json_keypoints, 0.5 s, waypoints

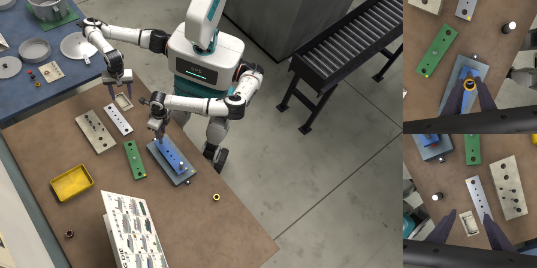R 330 -300 182, 0 0 -100, 52 -85 0, 67. L 419 -53 144, 0 0 -100, -100 1 0, 29. Base. Camera 1100 339 1453, -50 -14 -86, -39 92 7
{"right": {"points": [329.8, -299.9, 301.8, 307.4, -262.8, 181.7, 352.7, -337.0, 181.8]}, "left": {"points": [419.0, -52.7, 263.6, 394.5, -52.3, 143.6, 443.6, -52.9, 143.6]}, "base": [0.0, 0.0, 0.000]}

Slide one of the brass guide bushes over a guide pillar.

{"right": {"points": [329.8, -299.6, 302.7, 308.0, -262.6, 182.5, 354.0, -336.4, 182.9]}, "left": {"points": [418.8, -52.6, 233.6, 400.6, -52.6, 113.5, 437.9, -52.7, 113.7]}}
